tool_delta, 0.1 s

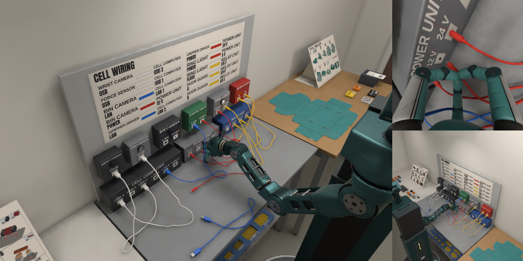R 61 938 1028, -40 80 44, 55 59 -59, 0, tips 0 -5 135, 9 5 137, -9 5 137. Base. Camera 976, 1 61 79, 100 -1 0

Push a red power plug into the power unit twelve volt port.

R500500500500500500501t500509492i482489483m517490484 B500500500
